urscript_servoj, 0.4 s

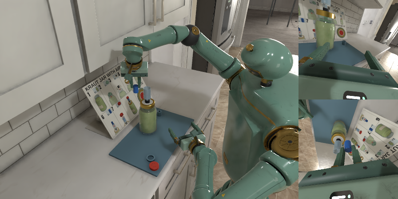R joints 139 11 -128 64 -97 121 85, 552 -179 1217, 1 -30 -95, 100 0 1, 22. L joints 70 26 -107 125 121 42 93, 339 -121 1011, 34 -94 0, -94 -34 0, 110. Torso joints 330. Base. Camera 493 724 1730, 0 -84 -55, -100 1 -2
servoj([2.4306, 0.1853, -2.2418, 1.1139, -1.7012, 2.1194, 1.4899]) # right
rq_move(204) # right
servoj([1.2146, 0.4557, -1.8687, 2.1806, 2.1057, 0.7287, 1.6145]) # left
rq_move(0) # left
set_torso([0.330])
set_base([0.000, 0.000, 0.0000])

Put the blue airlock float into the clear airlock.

servoj([2.5450, 0.3502, -2.1959, 1.3570, -1.7592, 2.1792, 1.5311]) # right
rq_move(232) # right
servoj([1.2146, 0.4573, -1.8684, 2.1805, 2.1054, 0.7276, 1.6161]) # left
